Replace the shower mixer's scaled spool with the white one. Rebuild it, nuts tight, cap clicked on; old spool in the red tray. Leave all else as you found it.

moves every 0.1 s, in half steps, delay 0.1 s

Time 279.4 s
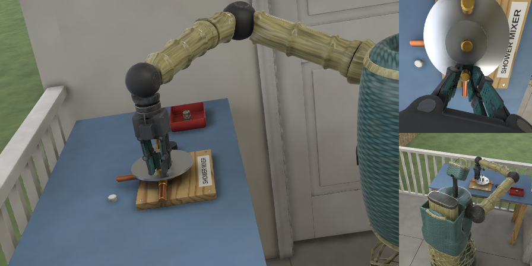C523 R454651567500600500600500496023e521590667

R500500500500394500500
R500500500500394500500e491534505
R502500499500394500500
R500500500500394500500
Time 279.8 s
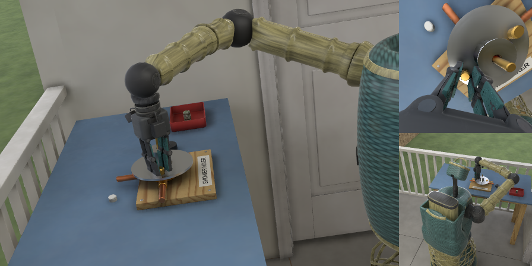C523 R454651567500600500579500561023e520595668

R500500500501394502500
R500500500501396502500
R500500500502398499500e494524502
R500500500502398499500
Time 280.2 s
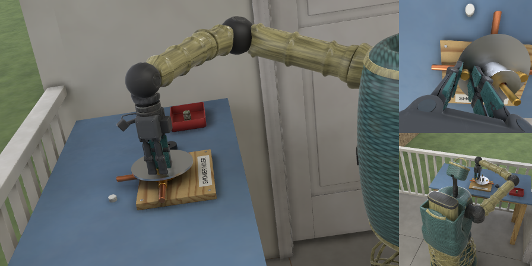C523 R454651567500600500503500600023e518601669

R499502498500416500500
R502500499500456500500
hold
hold
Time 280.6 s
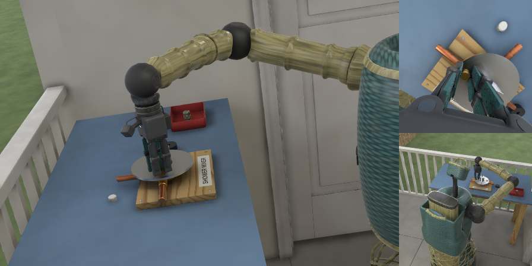C523 R454651567500600500457500590023e518603669

hold
R499500498500500500477
hold
hold
hold
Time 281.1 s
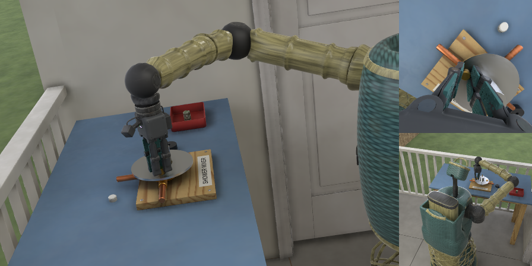C523 R454651566500600500456500590018e518603669

R501500502500520500500
R501500502500560500500
R501500502500590500500e504486501
R501500502500602500500
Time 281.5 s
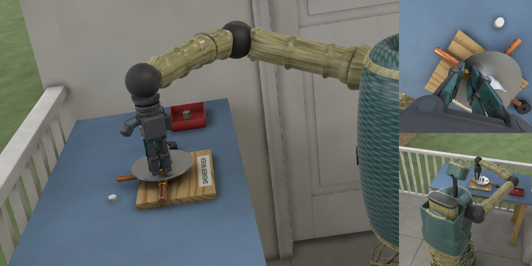C523 R454651566500600500484500599017e518601669

R501500502500604500500
R501500502500606500500
R500500500500608500500e506478498
R500500500500608500500
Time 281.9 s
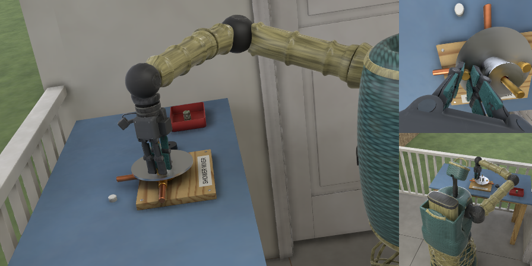C523 R454651566500600500557500582017e519596668

R501500502500608500500
R501500502500608500500
R501500502500608500500
R501498502500608500500e507476496
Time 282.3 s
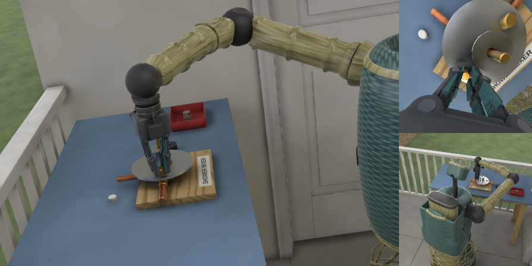C523 R454652566500600500599500516017e521590667

R500498500498608501500
R500498500498606501500
R500498500500606500500
R500498500500608500500
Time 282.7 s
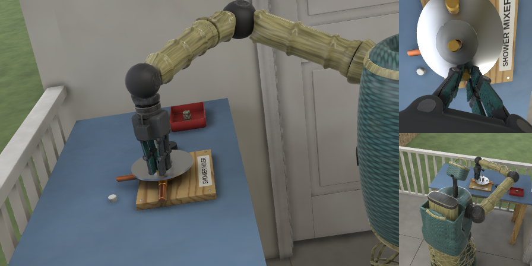C523 R454652566500600500586500449017e522586666

R500498500500608500500
R500498500500608500500
R500498500500608500500e509468489
R500498500499606498500
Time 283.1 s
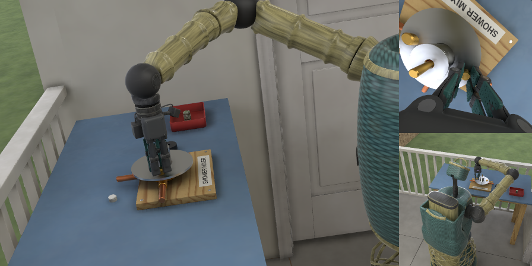C523 R454652566500600500523500403017e524577663

R500498500499606498500
R500498500500608500500
R500498500500608500500
R500498500500606500500
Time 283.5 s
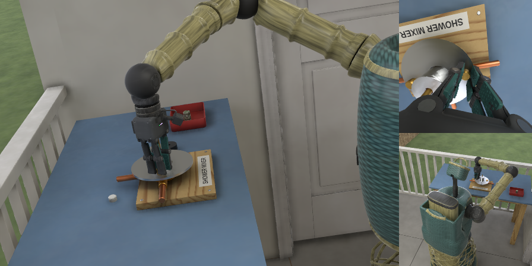C523 R454652566500600500447500415017e527570660

R500498500500608500500
R499498498500612500500
R499498498500612500500
R499498498500602500500e517458469
